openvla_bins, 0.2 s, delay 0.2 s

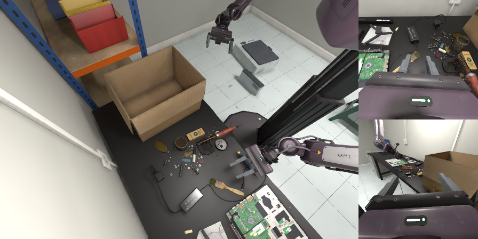R 207 -373 832, -20 89 -40, -97 -23 -4, 110. L 230 205 647, -78 52 35, -36 -82 44, 39. Camera 1530, 0 -48 -88

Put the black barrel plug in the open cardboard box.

128 128 128 128 128 128 255 136 136 131 129 114 104 75
